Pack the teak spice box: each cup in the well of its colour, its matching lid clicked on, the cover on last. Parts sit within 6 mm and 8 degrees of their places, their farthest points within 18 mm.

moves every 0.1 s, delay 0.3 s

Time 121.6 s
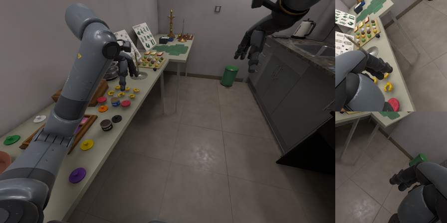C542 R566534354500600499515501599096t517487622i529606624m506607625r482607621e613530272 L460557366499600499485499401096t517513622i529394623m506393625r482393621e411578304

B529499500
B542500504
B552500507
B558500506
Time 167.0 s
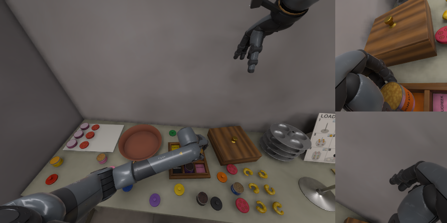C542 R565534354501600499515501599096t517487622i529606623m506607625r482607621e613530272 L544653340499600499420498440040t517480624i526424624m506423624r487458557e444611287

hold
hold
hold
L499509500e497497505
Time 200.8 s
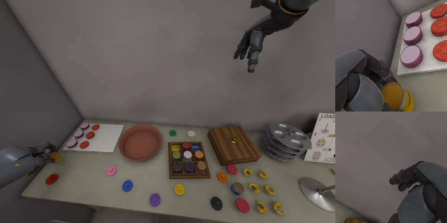C542 R565534354501600499515501599096t517487622i529606623m506607625r482607621e613530273 L340656335499600500547500412040t516482623i526425625m506425624r487460560e373564239

L552491507500510500500
L553495507500510500500r500499499
L553498507500510499500
L554499507500511499500
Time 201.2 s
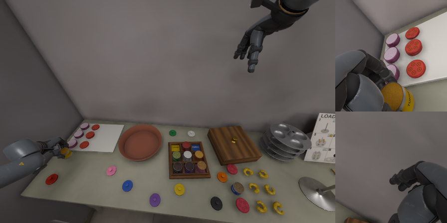C542 R565534354501600499515501599096t517487622i529606623m506607625r482607621e613530273 L360649337499600500535500406040t516482623i526425625m506425624r487459558e373557236

L553499507500511500500
L553500507500510500500
L554500507500510499500e501510514
L553499507500511499500e501508517
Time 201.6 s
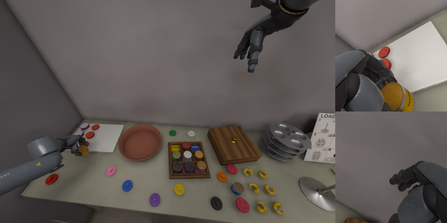C542 R565534354501600499515501599096t517487622i529606623m506607625r482607621e613530273 L383648340499600500520500402040t516482623i526425625m506425624r487458557e373559236

L553499507500511500500
L553500506500510500500
L554499507500510499500
L553499507500510499500
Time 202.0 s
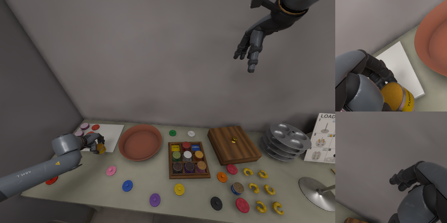C542 R565534354501600499515501599096t517487622i529606623m506607625r482607621e613530273 L406648343499600500504500400040t516482623i526425625m506425624r487458557e373564242

L553499507500511500500
L553500507500511500500
L554500507500510499500
L554499507500510499500
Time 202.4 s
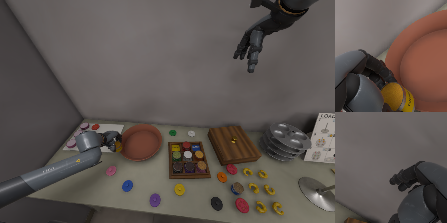C542 R565534354501600499515500599096t517487622i529606623m506607625r482607621e613530273 L430648346499600499489499401040t516482623i526425625m506425624r487458557e376574250

L553499506500510500500
L552500506500510500500
L553499507500510499500
L553499507500511499500t504474493r500499499e526516530
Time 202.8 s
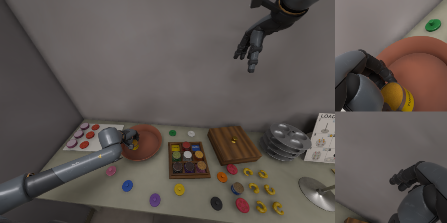C542 R565534354501600499515501599096t517487622i529606623m506607625r482607621e613530273 L453649349499600499474499404040t516482623i526425625m506425624r487458557e383585261

L554499507500511500500e528514530
L553500507501510500500e531513529
L553501507501510499500
L552502506500510499500
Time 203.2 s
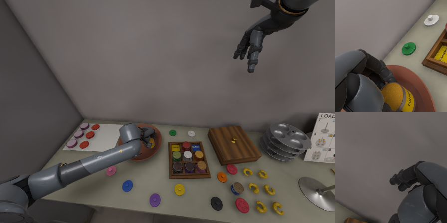C542 R565534354501600499515500599096t517487622i529606623m506607625r482607621e613530273 L476649352499600499459499409040t517482623i526425625m506425624r486457557e394594273

L549504506500509500500
L545506505500509500500
L533509504500507499500
L520509502500504499500t502475494
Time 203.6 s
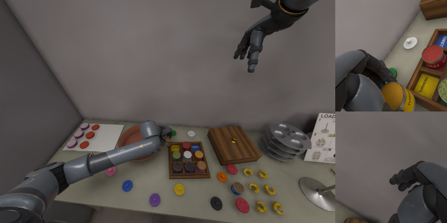C542 R565534354501600499515501599096t517487622i529606623m506607625r482607621e613530273 L499650355499600499445499416040t518482623i526425625m506425624r486457556e408600285

L508506501
L502502500
L500500499
hold
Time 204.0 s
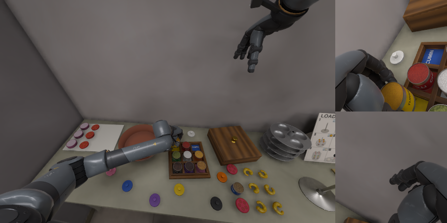C542 R565534354501600499515501599096t517487622i529606623m506607625r482607621e613530272 L512654357499600499438499421040t518482623i526425625m506425624r486457556e419602291

L500501500t501476495m500513497
L499508501
L499517501
L499522500
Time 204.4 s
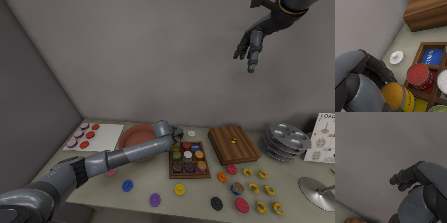C542 R565534354501600499515501599096t517487622i529606623m506607625r482607621e613530273 L512654357500600499438499421040t518482623i526425625m506425624r486457556e420602292

L500521499t502476495i499511498m500512497
L500517500t502477495
L500513500t501483497i499508499m500509498
L500509500t500494499i500503499m500503499
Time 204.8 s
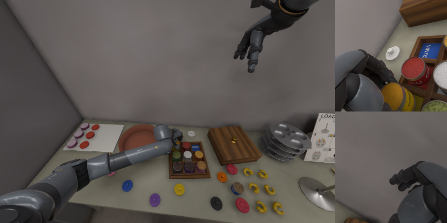C542 R565534354501600499515501599096t517487622i529606623m506607625r482607621e613530273 L512661357499600499438499421040t517482624i526425625m506426625r486457556e421604290

L500505500t500501500i500499500m500499500
Lt500501500i500499500
L499500499t500501500i500498500m500498500
Lt500502500i500498500m500498500
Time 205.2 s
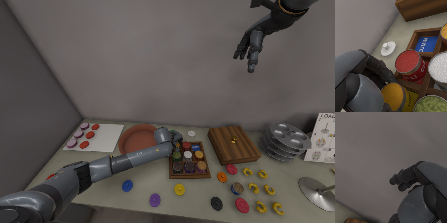C542 R565534354501600499515501599096t517487622i529606623m506607625r482607621e613530273 L512667357500600499438499421042t517483624i526425625m506425625r486457556e423605289

Lt500505500i501495500m500495500r500501502
Li501495500m500494500r500501505
Lt500503500i500497500m500496500r500501505
L500498500r500501505
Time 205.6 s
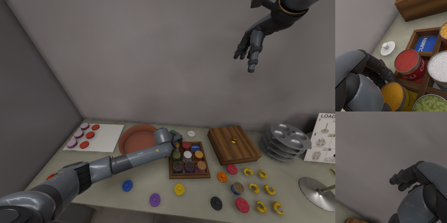C542 R565534354501600499515501599096t517487622i529606623m506607625r482607621e613530273 L512667357500600499438499421047t516485624i526422625m506422625r486457556e423605289

L500490500r500501505
L500481500t500499500r500501505e494493506
L502475498e494491507
L506474495500501500500t500502500i500497500m500497500
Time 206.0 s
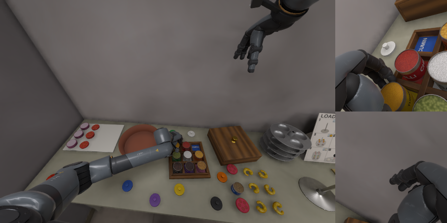C542 R565534354501600499515501599096t517487622i529606623m506607625r482607621e613530273 L512666357500600499439499421055t516489624i527418625m506418625r487459562e423605289

L516480487500504500500t500504500i500496500m500496500
L528488479500507500500
L537494472500509500500
L542497468500510500500
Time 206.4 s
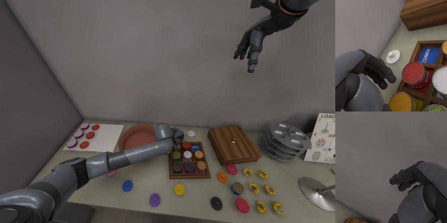C542 R565534354501600499515501599096t517487622i529606623m506607625r482607621e613530273 L514656355500600500438500422057t516489624i527417625m506416625r487459566e421603291

L543499466500510500500
L544499466500510500500
L544500466500511500500
L543500466500511500500e529501504
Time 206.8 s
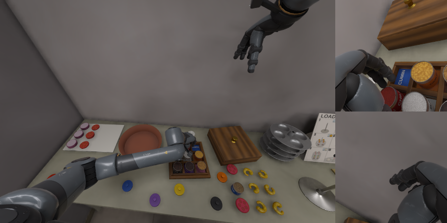C542 R565534354501600499515501599096t517487622i529606623m506607625r482607621e613530273 L530654343500600500427499431062t516492624i527415625m506414625r487459566e428604292

L543500466500510500500e530500504
L543500466500510500500
L544500467500510499500
L544500467500510499500
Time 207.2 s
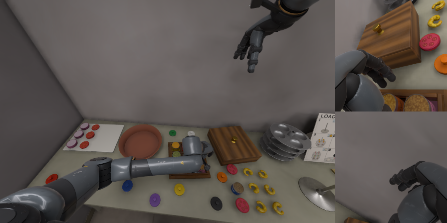C542 R565534354501600499515501599096t517487622i529606623m506607625r482607621e613530273 L549654328499600500417499444062t516492624i527415625m506414625r487459566e440606294

L543502467500510500500
L542504467500510500500
L540507469500510499500e535489499
L536511472500509499500e532481507
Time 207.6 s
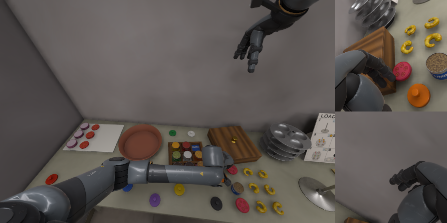C542 R565534354501600499515501599096t517487622i529606623m506607625r482607621e613530273 L568654314499600500410499457062t516492624i527415625m506414625r487459566e455606293

L525514481500506499500e524482508
L513515490500503499500e515488505
L505510497e506494502
hold
